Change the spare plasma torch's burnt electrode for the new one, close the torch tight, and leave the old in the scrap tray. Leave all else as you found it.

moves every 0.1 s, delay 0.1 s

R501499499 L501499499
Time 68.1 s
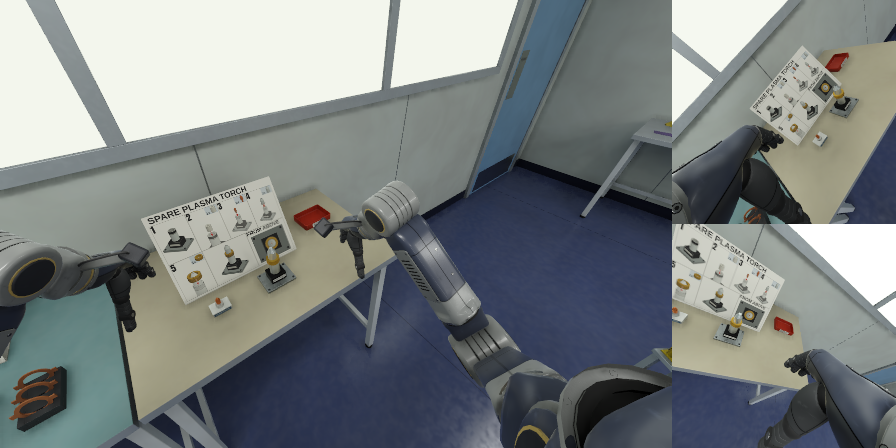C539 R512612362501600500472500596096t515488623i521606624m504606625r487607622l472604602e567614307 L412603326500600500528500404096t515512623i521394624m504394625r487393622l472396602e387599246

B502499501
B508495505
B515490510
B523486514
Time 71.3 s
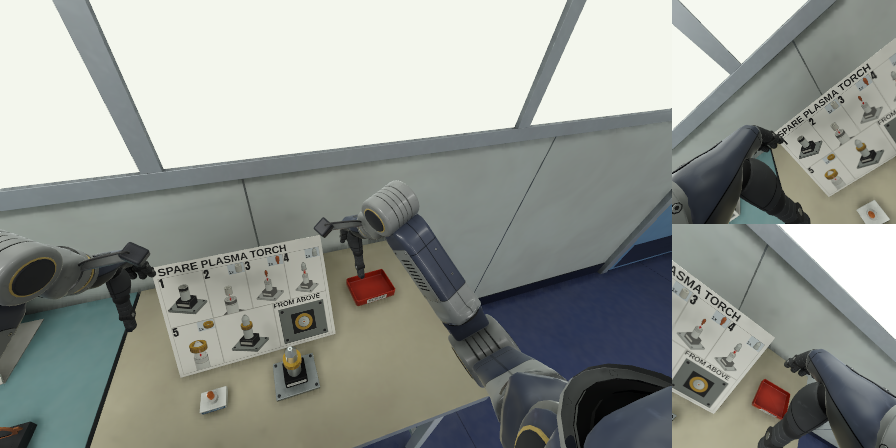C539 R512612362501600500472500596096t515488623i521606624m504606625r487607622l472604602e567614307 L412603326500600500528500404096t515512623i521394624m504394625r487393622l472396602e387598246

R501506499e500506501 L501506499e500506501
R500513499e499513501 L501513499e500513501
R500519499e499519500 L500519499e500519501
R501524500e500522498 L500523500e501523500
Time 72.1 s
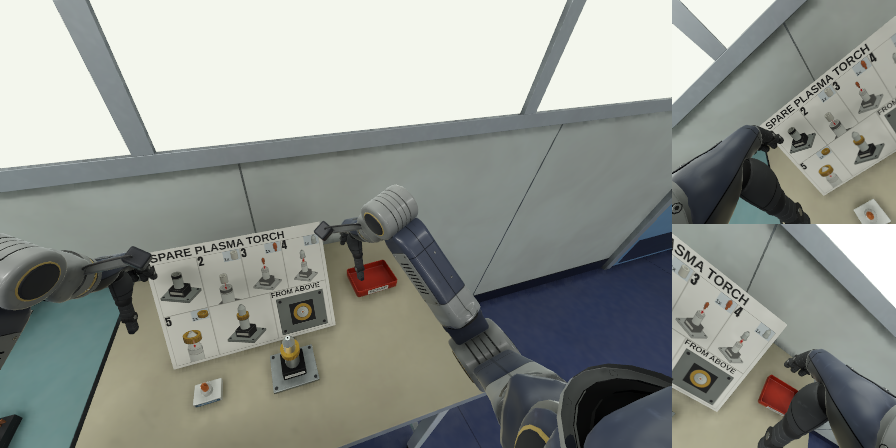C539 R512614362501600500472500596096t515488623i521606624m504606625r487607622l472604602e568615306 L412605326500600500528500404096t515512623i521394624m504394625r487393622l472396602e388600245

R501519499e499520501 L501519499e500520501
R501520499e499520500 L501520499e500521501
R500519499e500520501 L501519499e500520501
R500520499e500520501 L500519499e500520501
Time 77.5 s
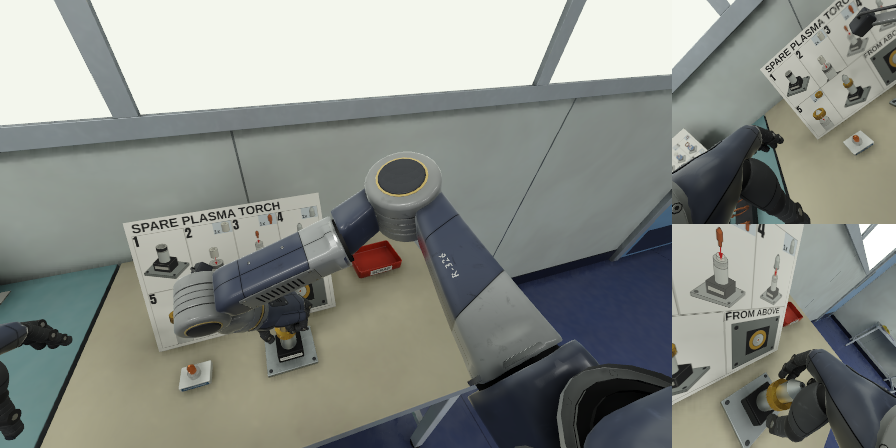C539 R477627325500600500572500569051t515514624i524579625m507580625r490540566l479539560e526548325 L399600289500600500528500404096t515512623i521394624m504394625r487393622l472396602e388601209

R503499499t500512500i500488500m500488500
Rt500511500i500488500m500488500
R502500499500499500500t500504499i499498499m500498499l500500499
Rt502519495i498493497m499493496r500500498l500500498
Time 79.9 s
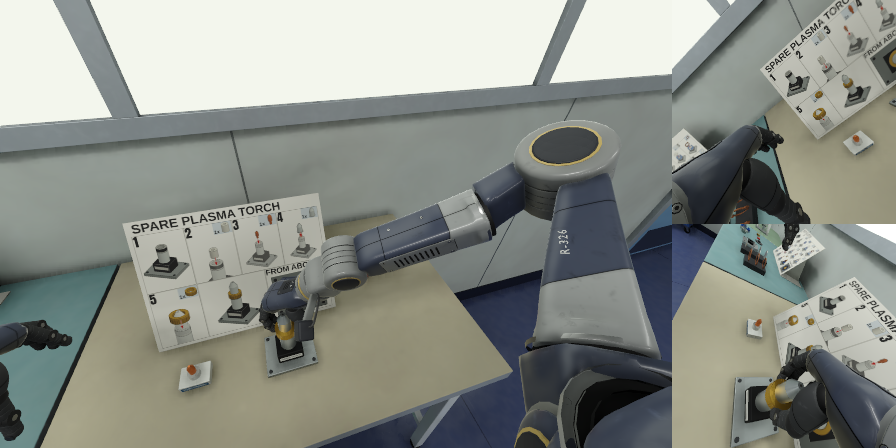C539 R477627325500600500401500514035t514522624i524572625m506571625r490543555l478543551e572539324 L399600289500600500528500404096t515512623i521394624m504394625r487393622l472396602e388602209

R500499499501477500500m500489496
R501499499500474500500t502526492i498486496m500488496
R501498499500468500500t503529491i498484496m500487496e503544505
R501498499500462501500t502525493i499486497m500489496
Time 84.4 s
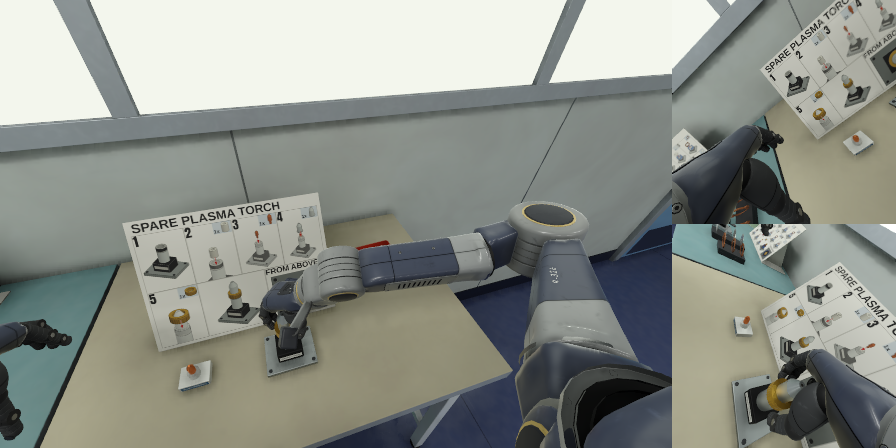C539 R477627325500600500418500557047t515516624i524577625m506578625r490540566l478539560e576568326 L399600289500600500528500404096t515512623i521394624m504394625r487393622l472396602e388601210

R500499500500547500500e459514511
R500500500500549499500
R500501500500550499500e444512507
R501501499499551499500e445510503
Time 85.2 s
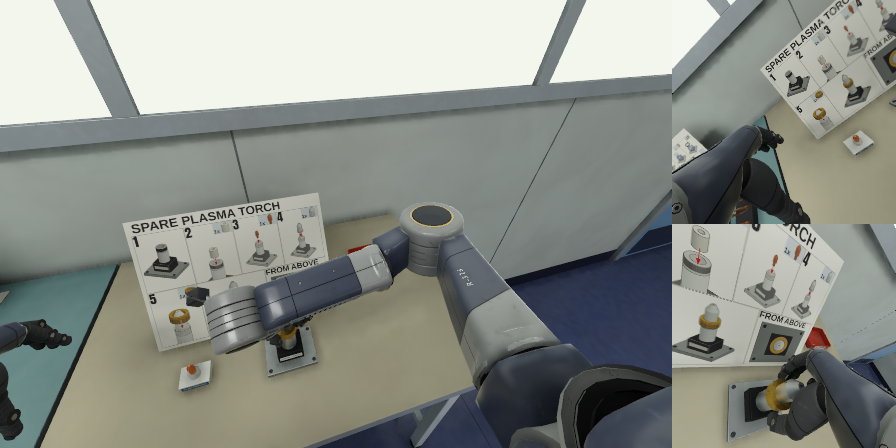C539 R477627325500600500558500582047t515516624i524577625m506578625r490540566l478539560e535566329 L399600289500600500528500404096t515512623i521394624m504394625r487393622l472396602e388601210

R501498499500531499500e476478494
R502498499499512499500
R502500499499502500500
hold
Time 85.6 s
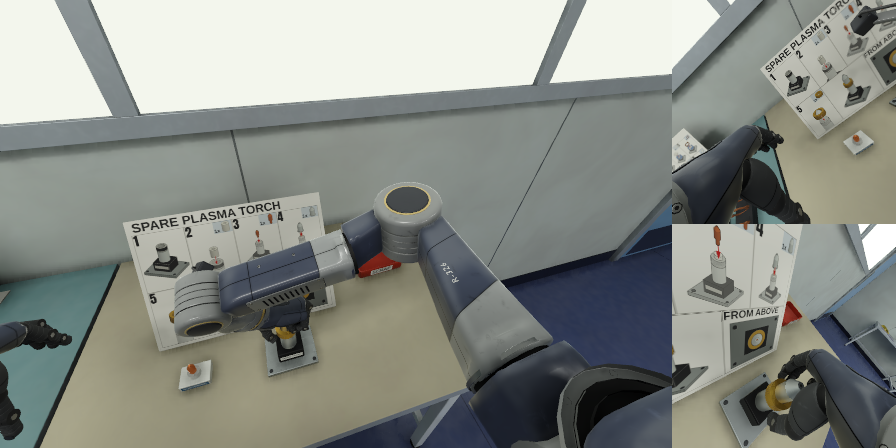C539 R477627325500600500572500569047t515516624i524577625m506578625r490540566l478539560e529560328 L400600289500600500528500404096t515512623i521394624m504394625r487393622l472396602e388601210

Rt500504500i500496500m500496500
Rt500512500i500488500m500488500
R501499500500499500500t501504500i500498500m500498500e498492499
R501499500500498500500t501507499i499497499m500498499r500500498l501500498
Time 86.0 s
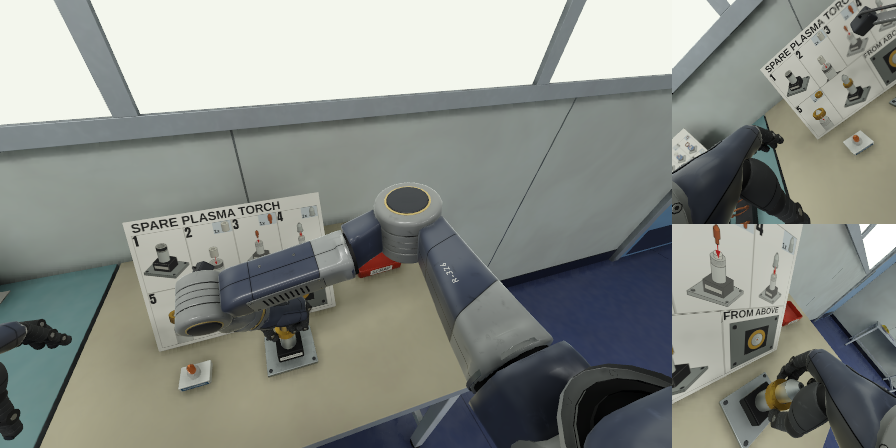C539 R477627325500600500572500570038t515520625i524573626m506572626r490540566l478539560e529559327 L400600289500600500528500404096t515512623i521394624m504394625r487393622l472396602e388601210

R500499499500498500500t501514496i499495498m500497497r500500497
R501499499500497500500t501515497i499493499m500495498r500500497l501500497
R501499500500493501500t501515496i499490498m500492498r500500497
R501499500501477501500t501515497r500500497l501500497
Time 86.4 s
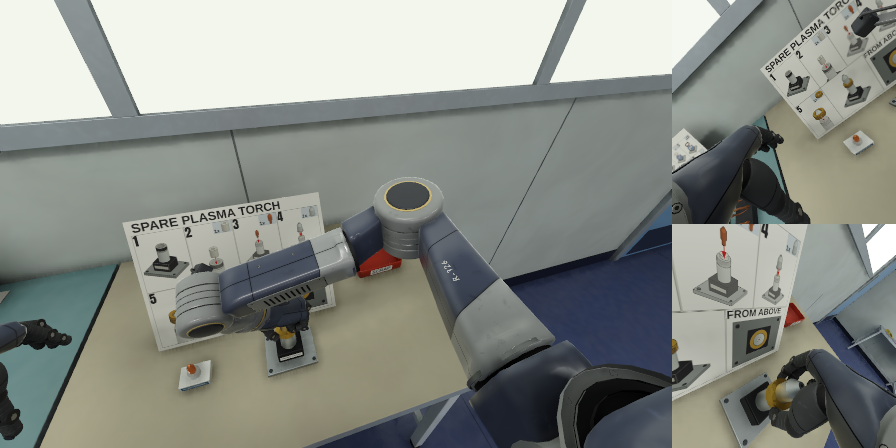C539 R477627325500600500564500577036t515522624i524573625m506572625r490540562l479539556e530558328 L400600289500600500528500404096t515512623i521394624m504394625r487393622l472396602e388601210

R501499500501459501500r500500497e523484504
R501498500500449500500m500494498r500500497l500500498
R501498500500447500500r500501497l500500498e541481503
R501499500501448501500
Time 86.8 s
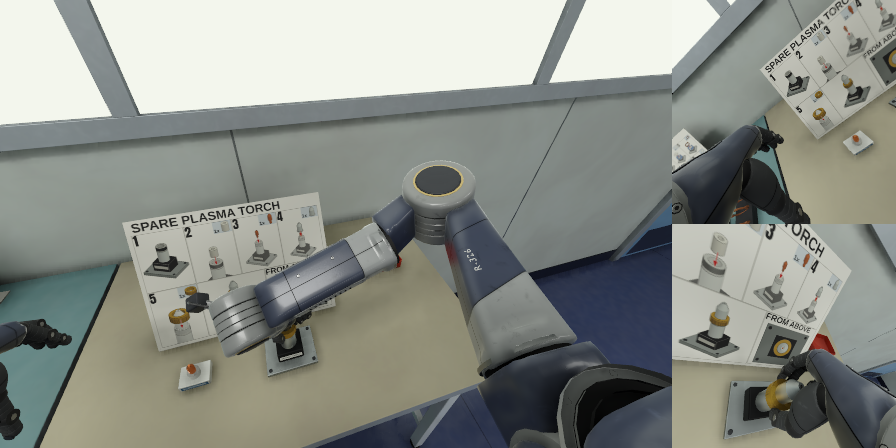C539 R477627325500600500493500600036t514521624i524572625m506571625r490541558l479539553e543551329 L399600289500600500528500404096t515512623i521394624m504394625r487393622l472396602e388601210

R501498499501448501500r500501498l500501498e550485497
R501498499500448501500
R500498499500449501500e548486490
R500498499500458501500r499501499l500501499
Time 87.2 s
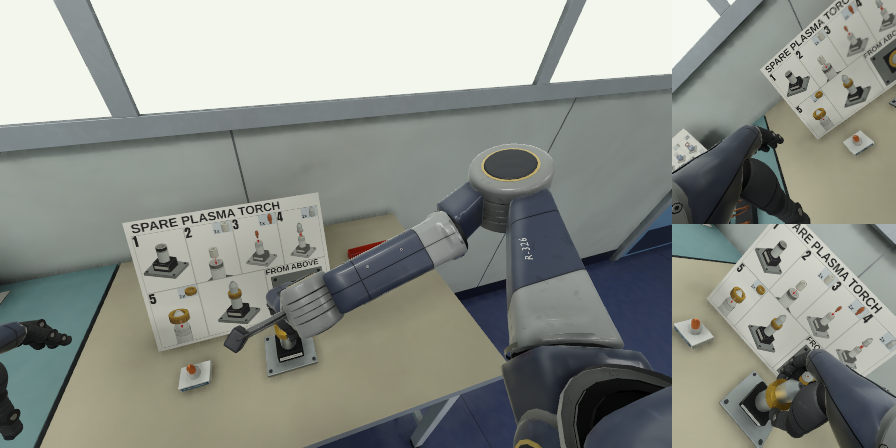C539 R477627325501600500426500567035t515522624i524573625m506571625r490541557l479540552e565545327 L399600289500600500528500404096t515512623i521394624m504394625r487393622l472396602e388602209

R501498498500467501500
R500498498500472501500e510483492
R500498499500474501500e505486494
R500498499500476501500
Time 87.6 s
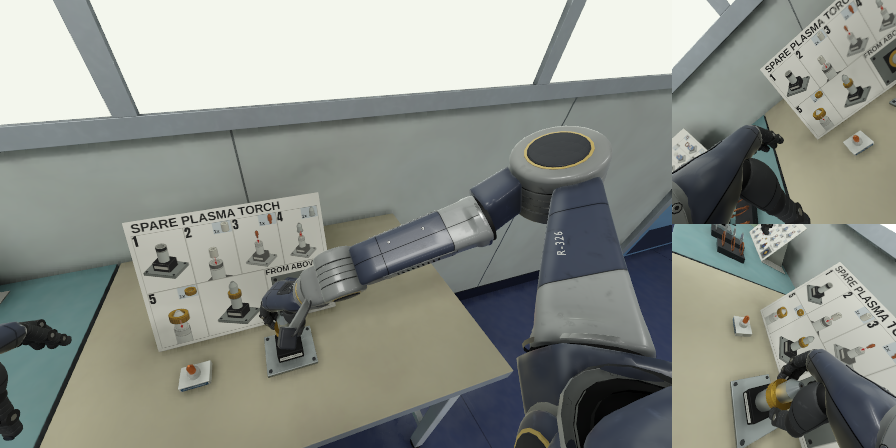C539 R478627325501600500406501535035t515522624i524573625m506572625r490542556l478541551e571538324 L399600289500600500528500404096t515512623i521394624m504394625r487393622l472396602e388601209

R500498499500477501500e510511501
R500498500500477500500
R501498499500477500500
R501498499500474501500
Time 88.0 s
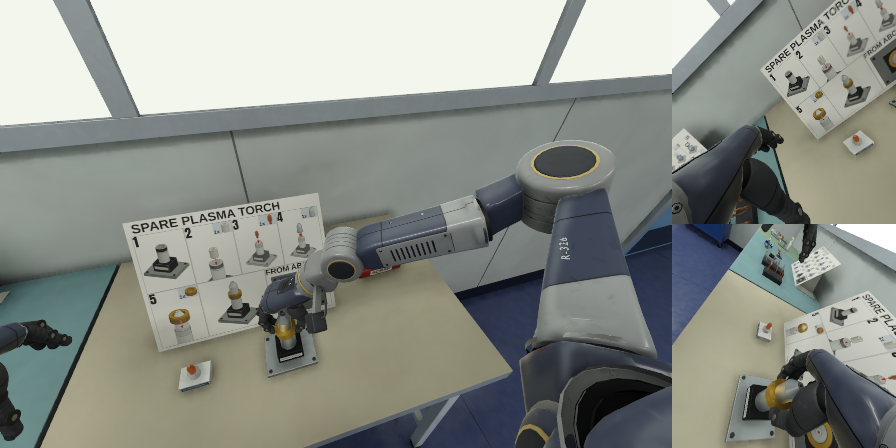C539 R477628325501600500400501496035t515522624i524573625m506572625r490542556l478541551e575548325 L399600289500600500528500404096t515512623i521394624m504394625r487393622l472396602e388602209

R501498499500467501500
R501498499501462501500e492539507
R501498499501457500500
R501498498501451500500e464520510
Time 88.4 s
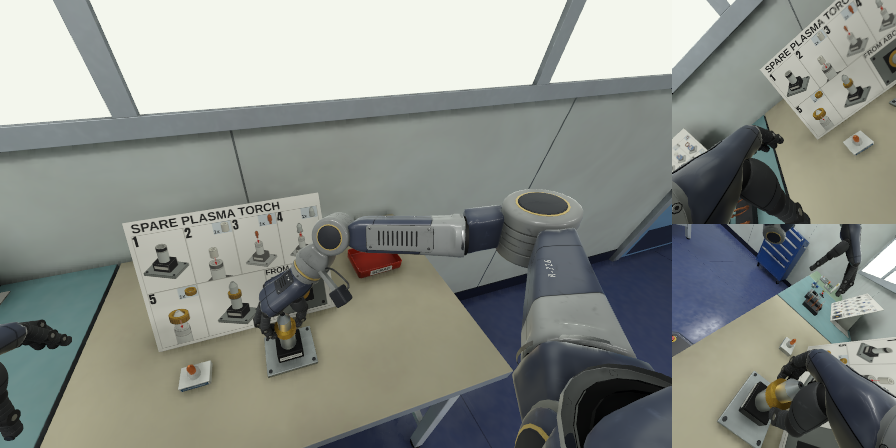C539 R477627325500600500420500440035t515522624i524573625m506572625r490542556l478541551e573565327 L399600289500600500528500404096t515512623i521394624m504394625r487393622l472396602e388602209

R501498498500448500500
R501498498500447500500e451505507
R502499498501447500500
R502499498501448500500e447495501
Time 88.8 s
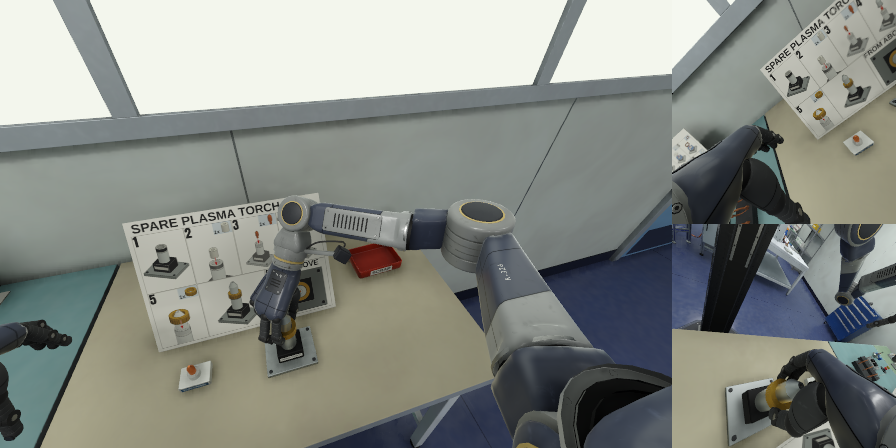C539 R477628325499600500487500401035t515522624i524573625m506572625r490542556l478541551e552569330 L400601288500600500528500404096t515512623i521394624m504394625r487393622l472396602e389602209

R502498498500464500500
R502498499500485499500
hold
hold
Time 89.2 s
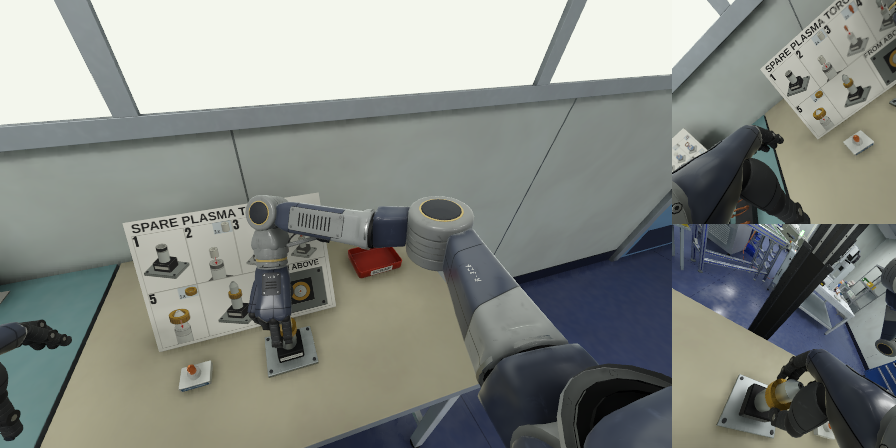C539 R477627325500600499510500400035t515522624i524573625m506571625r490542556l478541551e543567330 L400600288500600500528500404096t515512623i521394624m504394625r487393622l472396602e388602209

hold
hold
Re501510499
Re500514499
Rt500509498i500495499m500497499e501513498
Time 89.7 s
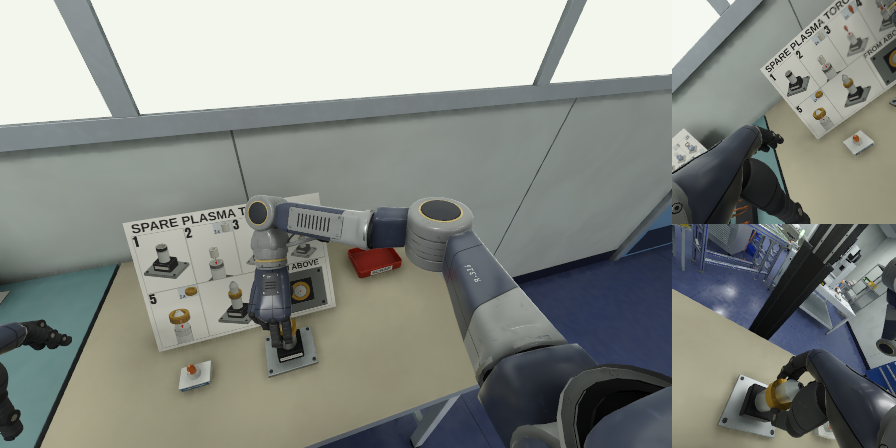C539 R477627325500600500510500400035t515522624i524573625m506571625r490542556l478541551e543570330 L400600289500600500528500404096t515512623i521394624m504394625r487393622l472396602e388601209

R502499499500502500500t500501500i500499500m500499500
R502499499500508500500t500499500i500501500m500501500
R502498499500517500500t501498500i500503500m500503500
R502499500500528500500t501497500i500504500m500504500e529504500
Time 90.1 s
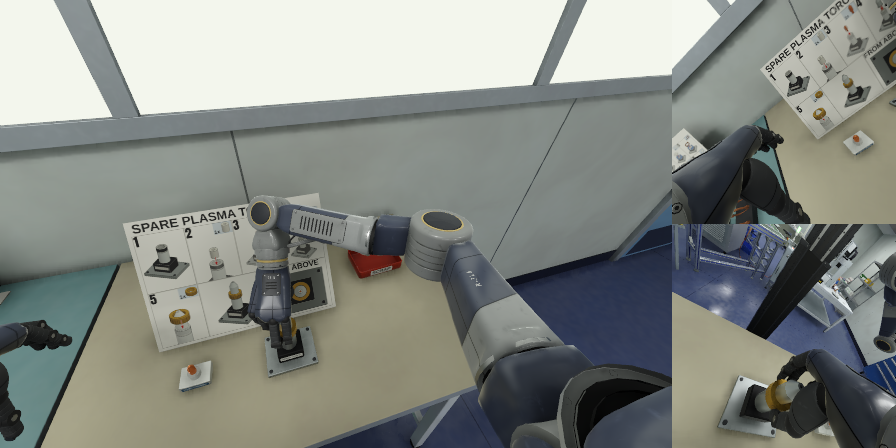C539 R477627325500600500496500400040t514519624i524574625m506573625r490542556l478541551e546574330 L400600289500600500528500404096t515512623i521394624m504394625r487393622l472396602e389602209

R502500500500540500500
R502499500500548500500t501497500e547505496
R501499500500550501500t500499500m500501500r500498503l501498502
R501499499500550501500r500498506l500498505e546500490
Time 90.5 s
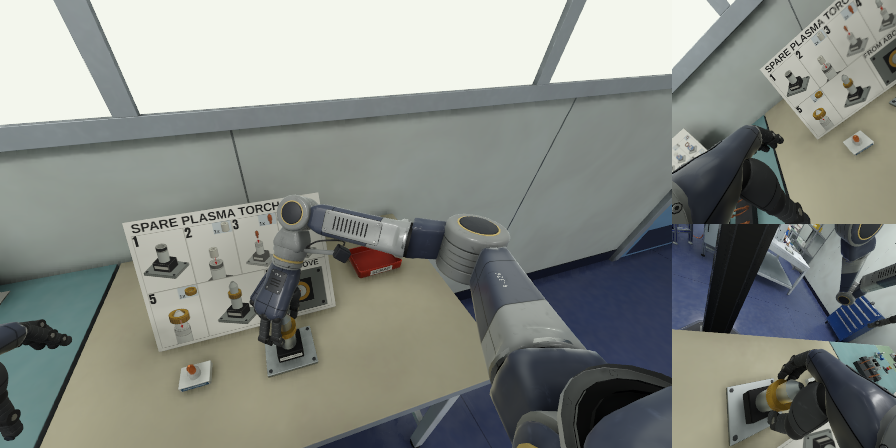C539 R477627325501600500435501424046t515516624i524577625m506576625r490541557l479540552e565575328 L399600289500600500528500404096t515512623i521394624m504394625r487393622l472396602e388601209

R501499499500550501500m500501500r500499505
R501499499500547501500r500500503l500500503e533484491
R501499499500541501500r500500502l501500502
R501499499500536501500r500500502
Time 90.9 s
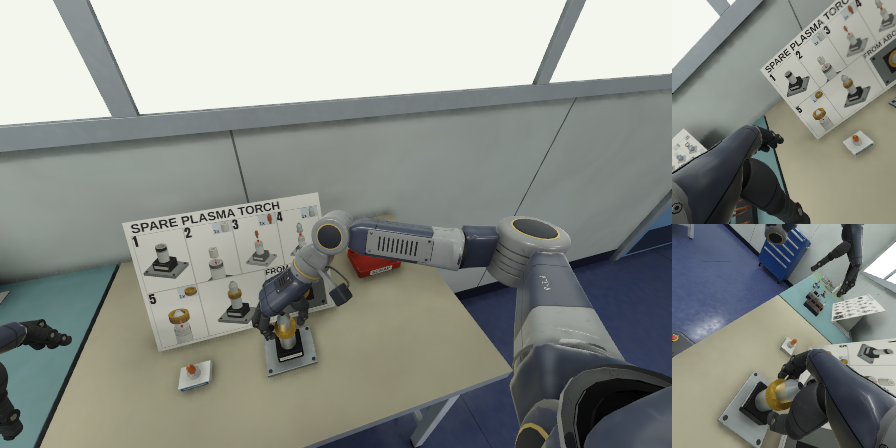C539 R477627325500600500401500484046t515516624i524577625m506577625r490540563l478539557e579569325 L399600289500600500528500404096t515512623i521394624m504394625r487393622l472396602e388602210

R500500499499534500500r500500502l501500502e502470501
R500500499499532500500r500500502
R500500498500531500500r500500502l500500502e491484503
R501500498500533500500
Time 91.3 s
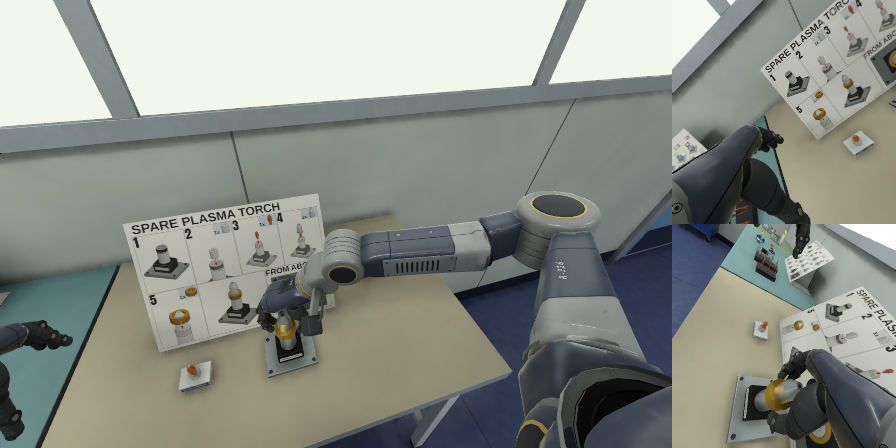C539 R477627325500600500404500527046t515516624i524577625m506577625r490540565l479539559e579559325 L399601289500600500528500404096t515512623i521394624m504394625r487393622l472396602e388602210

R501499499500538500500
R500499500500542500500
R500500499500545500500
R500500499500549500500e452512511
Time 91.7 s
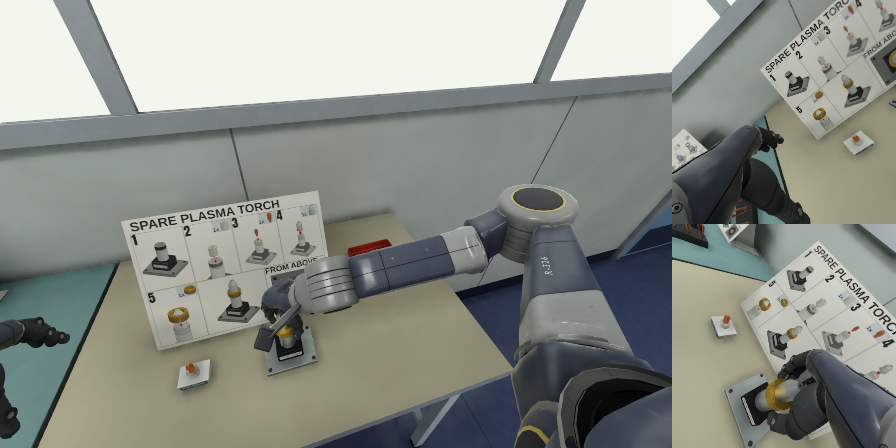C539 R477626325500600500442500581046t515516624i524577625m506577625r490540566l479539560e567563329 L399599289500600500528500404096t515512623i521394624m504394625r487393622l472396602e387600210

R500500500500551500500
R501501499499551499500e444514502
R502501498499550498500e446501499
R502501498499550498500e449479497
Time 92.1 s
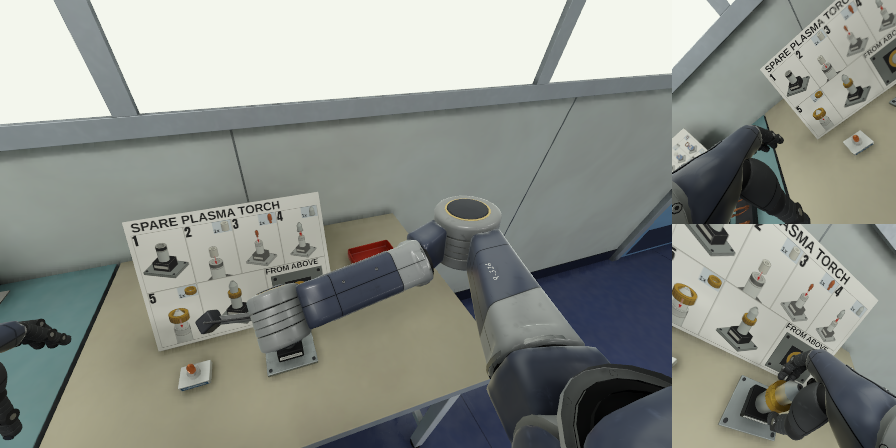C539 R477627325499600500505501600046t515516624i524577625m506577625r490540566l479539560e544568330 L399600289500600500528500404096t515512623i521394624m504394625r487393622l472396602e388602210

R501501498499551499500e453467493
R501499499500549499500e459468490
R501498499500531499500e475479492
R501499499499511500500
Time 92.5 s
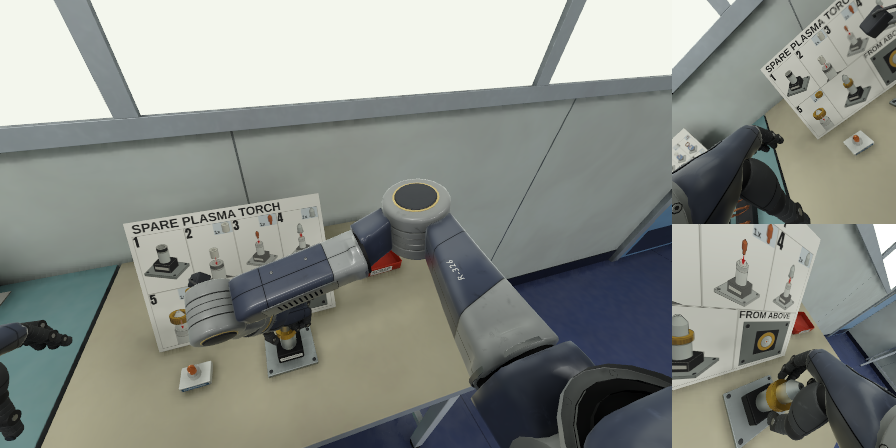C539 R477627325500600501569500572046t515516624i524577625m506577625r490540566l479539560e529556327 L400600289500600500528500404096t515512623i521394624m504394625r487393622l472396602e388602210

R502499499499502500500
hold
R501500499t500504500i500497500m500497500
Rt500512500i500488500m500489500e498496499
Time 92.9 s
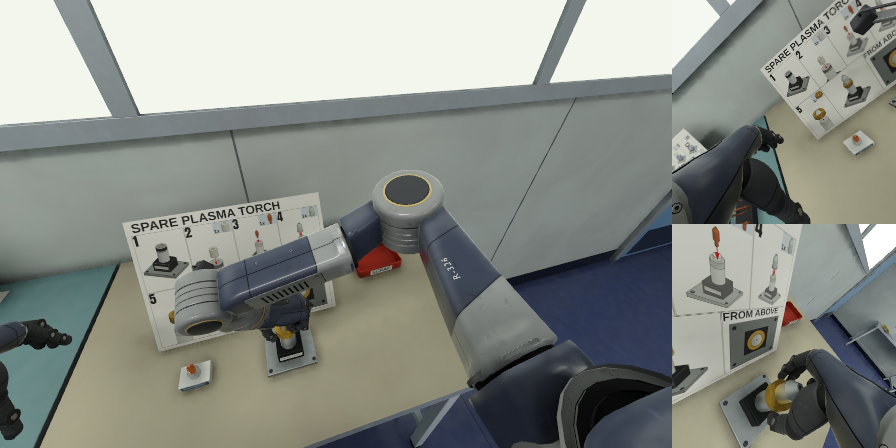C539 R477627325500600500572500569046t515516624i524577625m506577625r490540566l479539560e528555327 L400600289500600500528500404096t515512623i521394624m504394625r487393622l472396602e388601210

R501500499500499500500t501504500i499498500m500499500
R501499499500498500500t501508498i499497499m500498499r500500498l500501498e500491499
R501499499500498500500t501514496i499495498m500495497r500500497l501500497e498490498
R501499500500497500500t501515496i499493498r500500497l501501497e500493499
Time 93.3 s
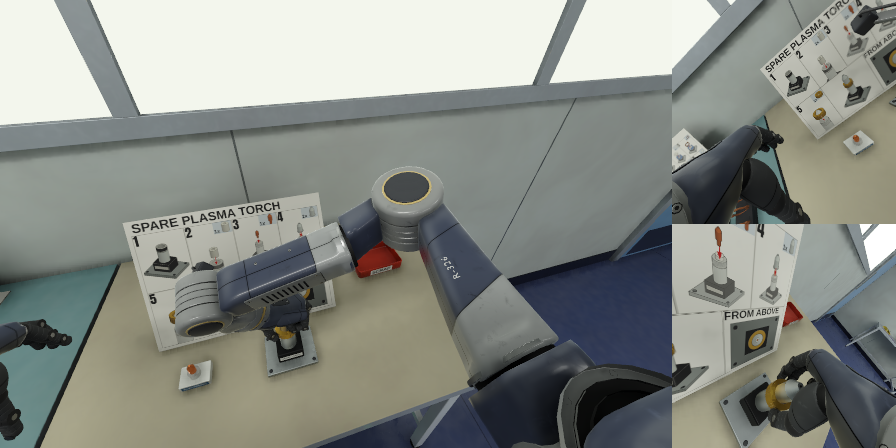C539 R477627325500600500571500571037t515521624i524574625m506573625r490540565l478539558e527552326 L400600289500600500528500404096t515512623i521394624m504394625r487393622l472396602e388602210

R501499500500493500500t501515497i499491499m500493499r500500497l501501497
R502499500501477501500m500493499r500500497
R502498500501459501500r500500497l500500498e524486504
R501499500500450500500t500515497r500501497l500500498
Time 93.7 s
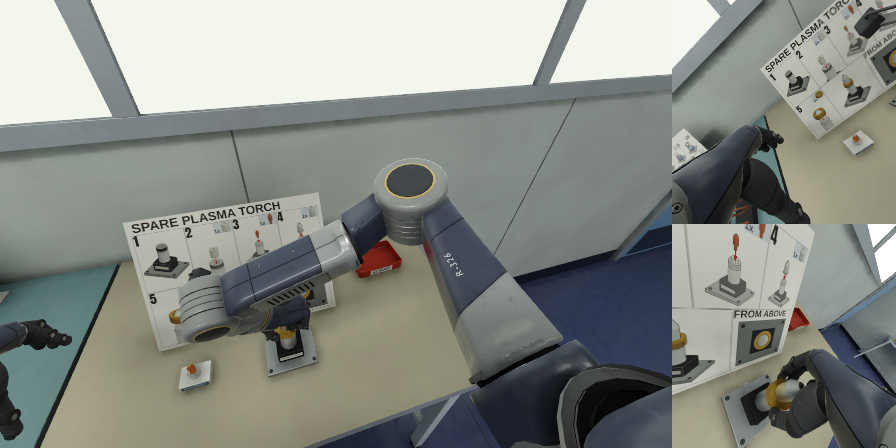C539 R478627325500600500551500586036t515522624i524573626m506572625r490540561l479540555e533548327 L400600289500600500528500404096t515512623i521394624m504394625r487393622l472396602e388601210

R501499500500448500500
R501498500500447501500i499493498r500501497l500501498
R501498500500448501500e552487498
R501498499500448501500e550486493
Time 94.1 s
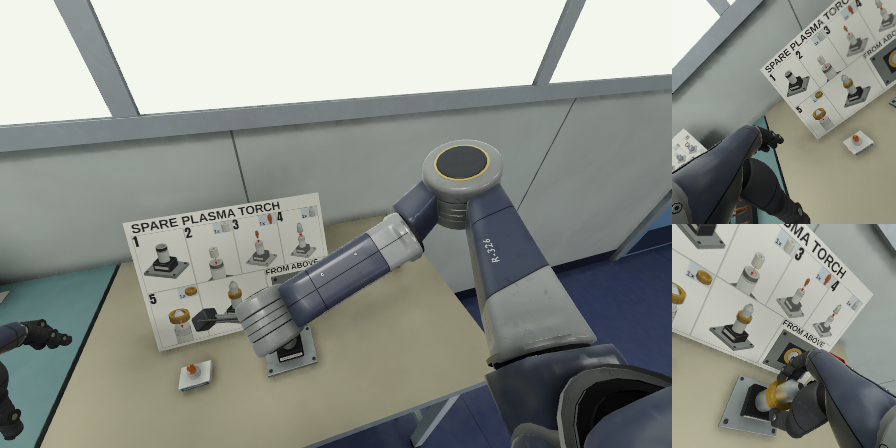C539 R477627325501600500465501594036t515521624i524572625m506572625r490541557l478541552e553543328 L399600289500600500528500404096t515512623i521394624m504394625r487393622l472396602e388602210

R501498499501449501500r500501499l500501499e547486490
R501498499500458501500
R500498499500468501500
R500498499500473501500e512492494
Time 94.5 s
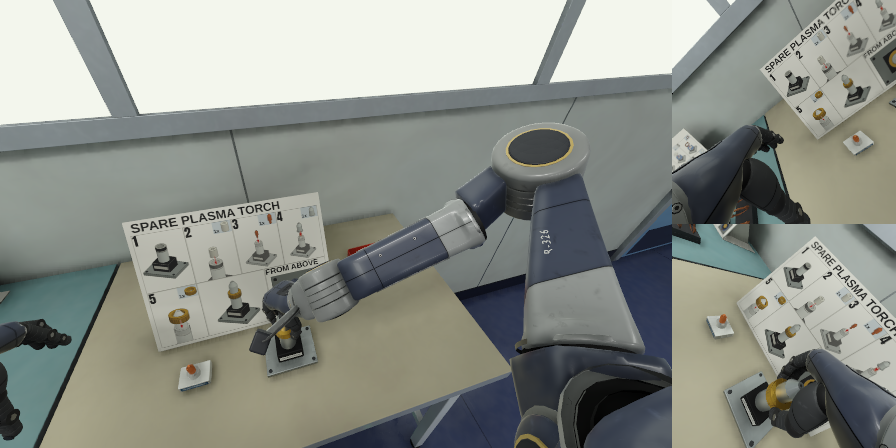C539 R477627325501600500415501553036t515522624i524573625m506573625r490542556l478542551e567537324 L399600289500600500528500404096t515512623i521394624m504394625r487393622l472396602e388601209

R500498499499474501500e512499497
R500498499500476501500
R500498500501477501500e511513501
R500498500501477500500
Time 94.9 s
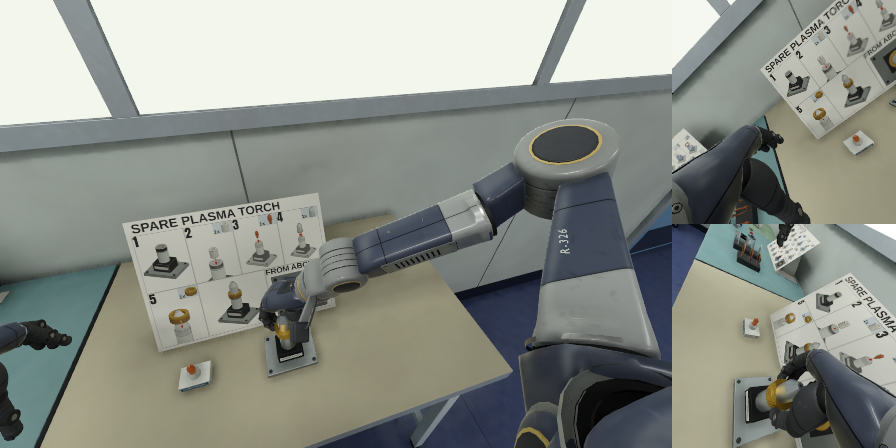C539 R477627325500600500403500523036t514522624i524573625m506573625r490542556l478542551e572539324 L399600289500600500528500404096t515512623i521394624m504394625r487393622l472396602e388602209

R501498500500477500500
R501498500500474500500
R501498499500468501500
R501498499500463501500e493541506
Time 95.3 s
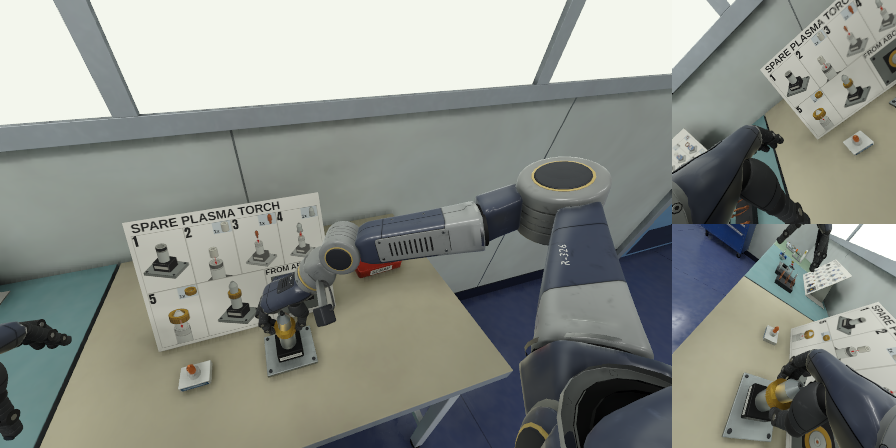C539 R477627325500600500402500479036t515522624i524573625m506573625r490542556l478542551e577557326 L399600289500600500528500404096t515512623i521394624m504394625r487393622l472396602e388601209

R501498499501457500500
R501498499501452500500e465521510
R501499498500449500500
R501499498500447500500e450506508
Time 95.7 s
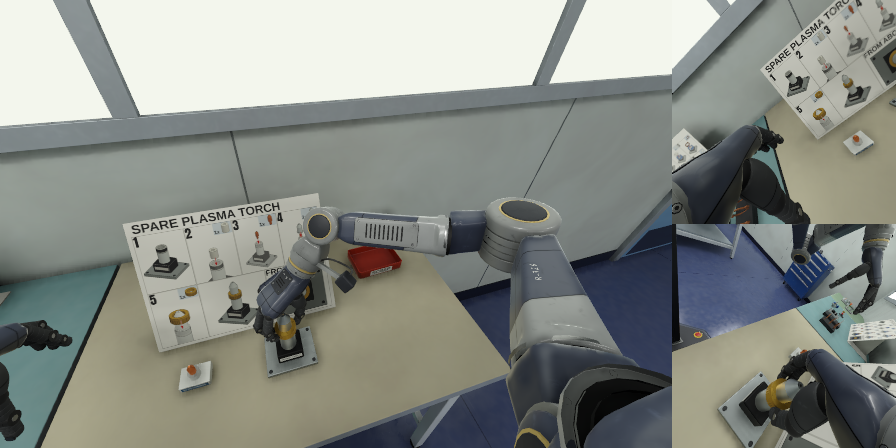C539 R477627325500600500431500427036t515522624i524573625m506573625r490542556l478542551e564568329 L399600289500600500528500404096t515512623i521394624m504394625r487393622l472396602e388602209

R501499498501447500500
R501499498501447500500e446495501
R502498498500461500500
R502498498500482499500
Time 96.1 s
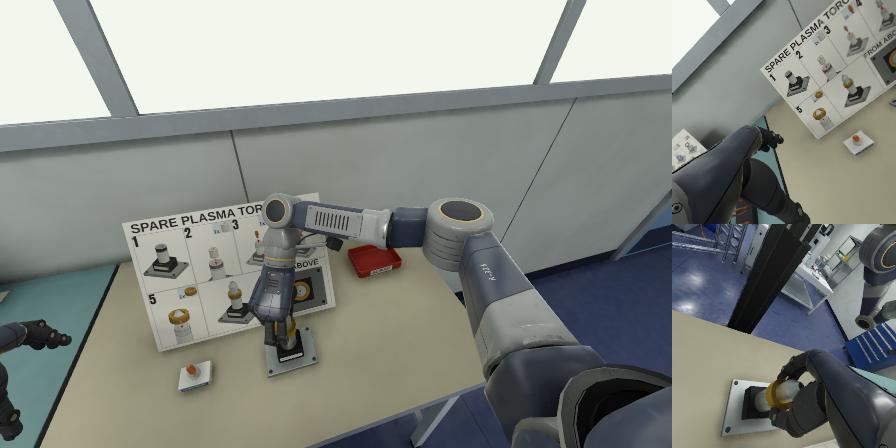C539 R477627325499600499506499400036t515522624i524573625m506572625r490542556l478542551e544567330 L400600288500600500528500404096t515512623i521394624m504394625r487393622l472396602e389602209

R502499498501496499500
hold
hold
Rt499515497r499501499
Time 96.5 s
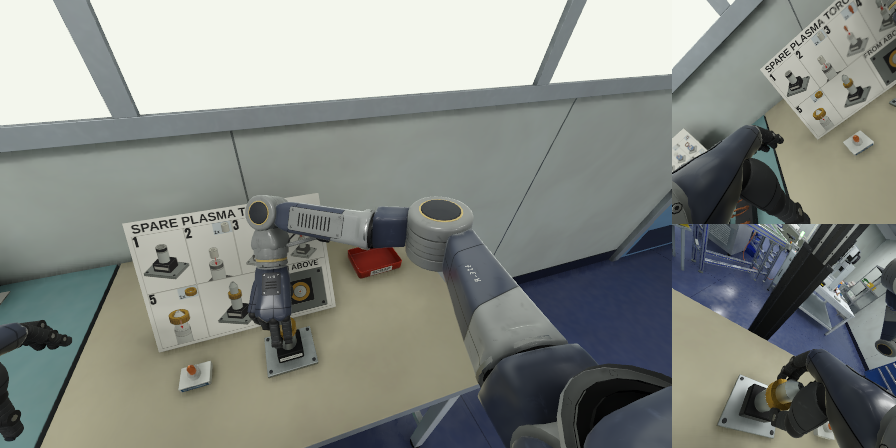C539 R477627325500600499510499401036t515522624i524572625m506572625r490542556l478542551e542567330 L400600288500600500528500404096t515512623i521394624m504394625r487393622l472396602e388602209

Re499506500 L501499499
Re500514499
Rt500509498i500496499m500496498
R502499499501502500500t500502500i500499500m500499500e502508499
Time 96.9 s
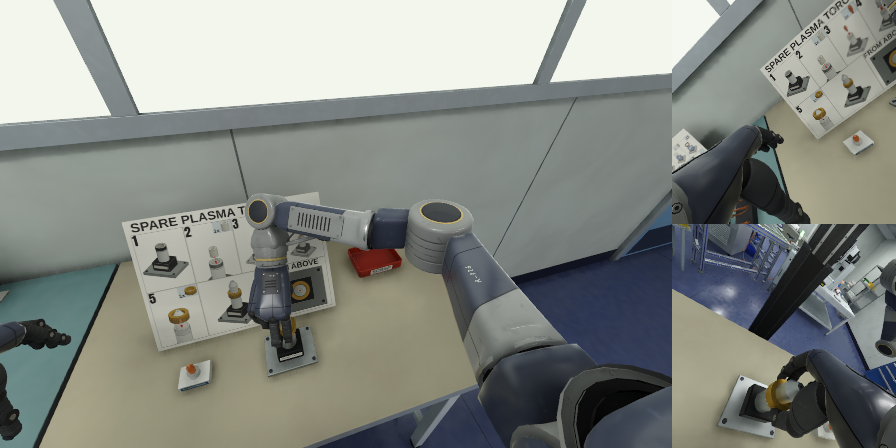C539 R477626325500600499510499401036t514521624i524572625m506572625r489543556l478542551e543570330 L400600288500600500528500404096t515512623i521394624m504394625r487393622l472396602e388601209

R502499499501507500500t500499500i500502500m500501500e506505500
R502499499500516500500t501498500i500503500m500503500
R502499500500527500500t501497500i500504500m500504500
R502500500500539500500m500504500e538506499
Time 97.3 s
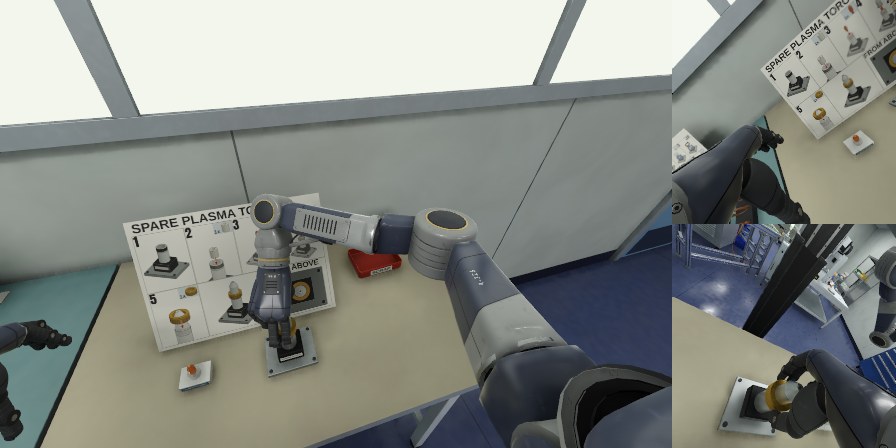C539 R477627325500600500492500400041t514518625i524575625m506574625r489543556l478542551e550574330 L400600289500600500528500404096t515512623i521394624m504394625r487393622l472396602e389602209

R502500500500548500500i500501500
R502499500500550500500t500499500r500500503l501498503e548503493
R502498500500550500500r500499504l500499503
R501499500500550500500i500501500r501498507l501498505e541493490
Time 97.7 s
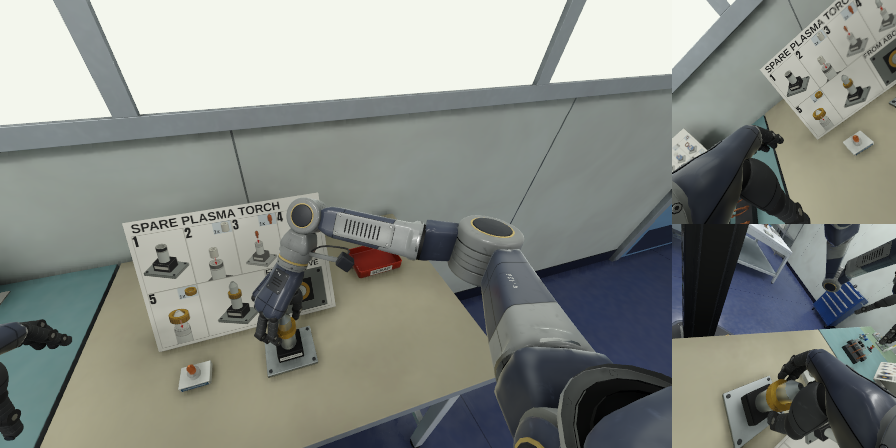C539 R477627325501600500429501429045t515517625i524577625m506577625r490543558l478541553e569575327 L399600289500600500528500404096t515512623i521394624m504394625r487393622l472396602e388602209

R501500499500548501500m501500500r500499504l500499503
R501499499500542501500r500501503e522479494
R501499499500536501500r500500502l500500502
R500500499500534501500r500500502e502470500
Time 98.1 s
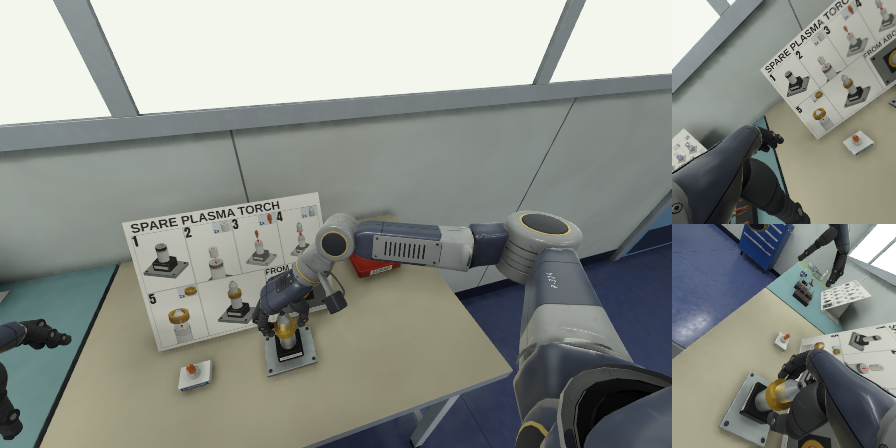C539 R477626325501600500401501490046t514516625i524577625m506577625r490542563l478539556e580566325 L399600289500600500528500404096t515512623i521394624m504394625r487393622l472396602e388601210

R501500499500533500500
R501500498499531500500r500499501l501500501e492482503
R501500498499533500500r500499501l501500501
R501500499500537500500r500499501
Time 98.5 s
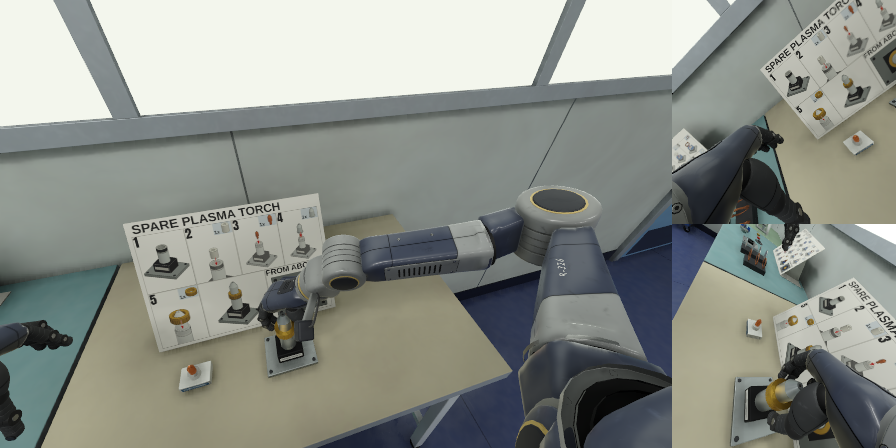C539 R477628325501600499410501544046t514516625i524577625m507577625r490541565l479539559e577560326 L399601289500600500528500404096t515512623i521394624m504394625r487393622l472396602e389603209

R500500500500541500500l500500501e473514509
R500499500500545500500r500500501
R500499499500549499500e450511511
R500499499500550499500
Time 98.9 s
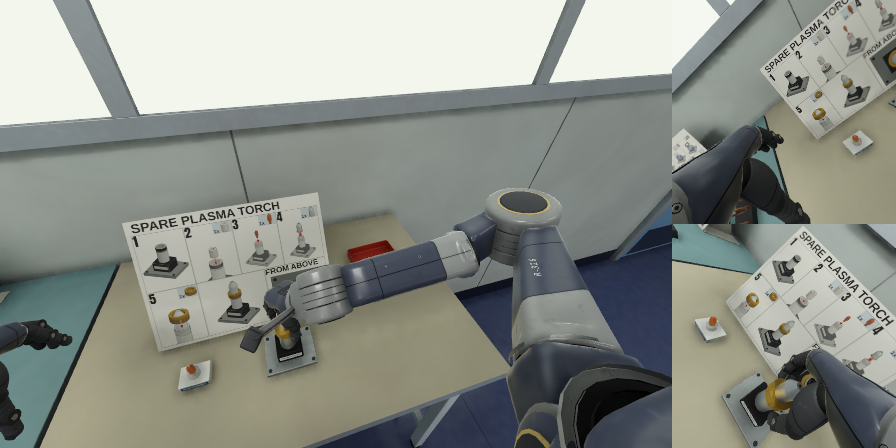C539 R477626325499600499448500586046t514516625i524577625m507577625r490540566l478539559e562564330 L399600289500600500528500404096t515512623i521394624m504394625r487393622l472396602e388601210

R501500499500551499500e444514503
R502501498499551499500e445502499
R502501498499550498500e447481497
R501500499500550498500e452469493
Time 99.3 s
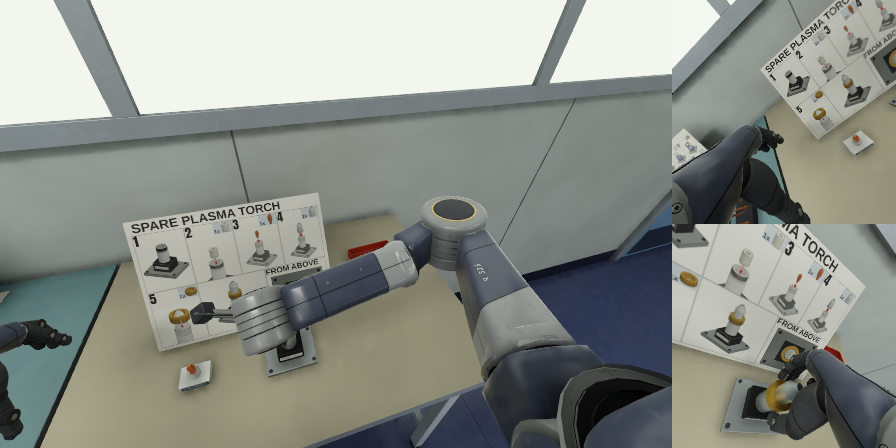C539 R477627325499600499522501598046t514516625i524577625m507577625r490540566l478539560e540564330 L399600289500600500528500404096t515512623i521394624m504394625r487393622l472396602e388601210

R501499498500550499500e459467490
R501498498499534499500e475478492
R501498499499513499500
hold
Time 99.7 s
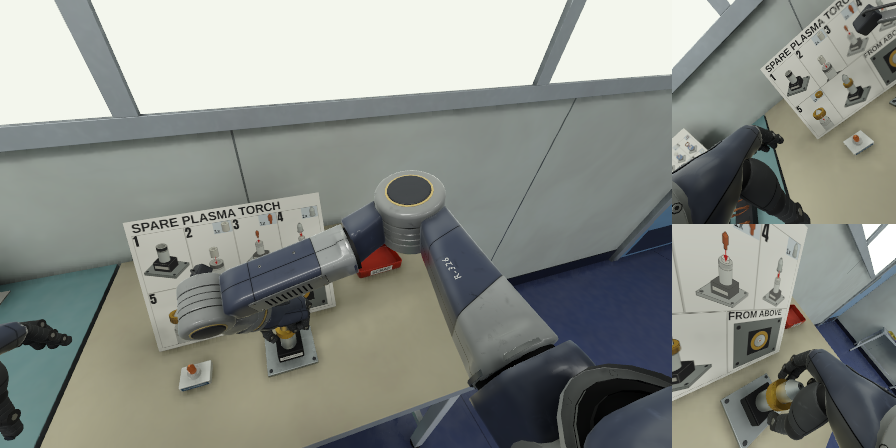C539 R477626325500600500572500570046t514516625i524577625m507577625r490540566l478539560e528555327 L400600289500600500528500404096t515512623i521394624m504394625r487393622l472396602e389601210

R502500499500500500500
hold
hold
Re501506501
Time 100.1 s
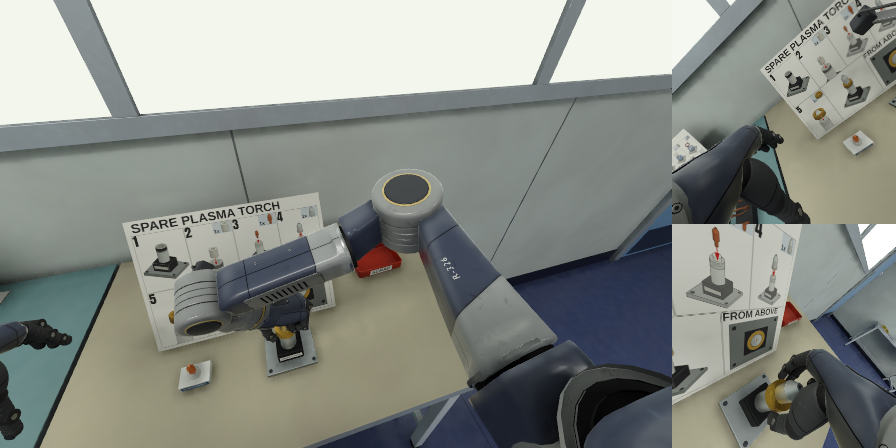C539 R477627325500600500572500569046t514516625i524577625m507577625r490540566l478539560e528555327 L400600289500600500528500404096t515512623i521394624m504394625r487393622l472396602e388601210

Re503513502
Rt501502500i500499500m500498500e503517502
Rt501510500i500490500m500490500
R501499500500499501500t500512500i500488500m500489500
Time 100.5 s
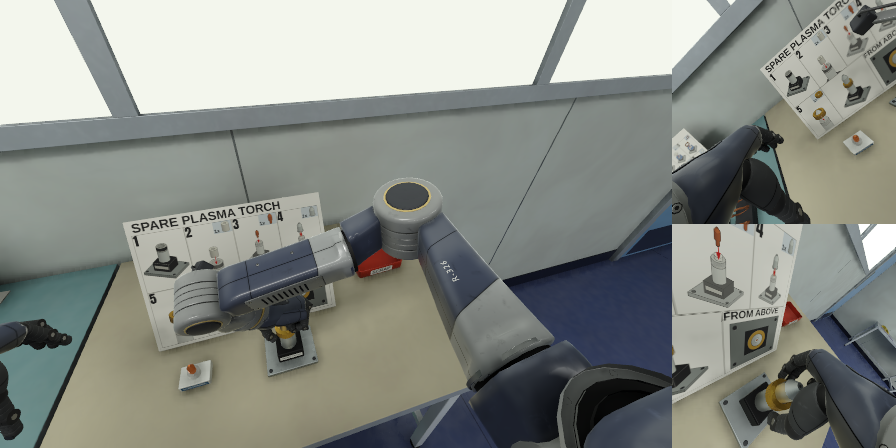C539 R477627325500600500572500569040t515519625i524574625m507574625r490540566l478539560e529560327 L400600289500600500528500404096t515512623i521394624m504394625r487393622l472396602e388602210

Rt500502499i499500500m500500499e501493500
R501500499500498500500t501508498i499500499m500499498r500500498l500500499
R500500499500497500500t501515497i499497499m499496498r500500497l501500497e499489499
R501499500500495500500t501516497i499494499m499494498r500500497e500488499
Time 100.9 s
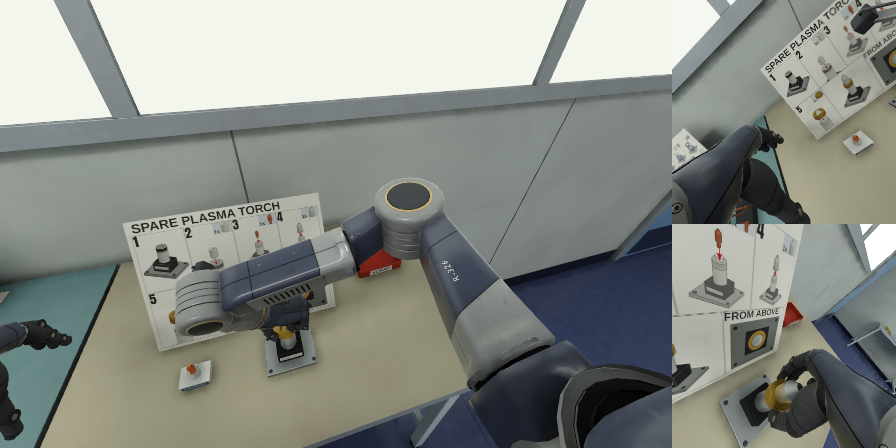C539 R477627325500600500570500571038t515521624i524574625m507573625r490540565l478539559e529557327 L400600289500600500528500404096t515512623i521394624m504394625r487393622l472396602e388602210

R501499500501481500500t501516497i499492499m500492498r500500497l501501497e507480500
R502499500501462501500t501515497r500500497e520476502
R502499500500451501500t501511498i500494499m500494499r500500497l500500498
R501499500500447500500t501513497i500493499m500493499r500500497l500500498
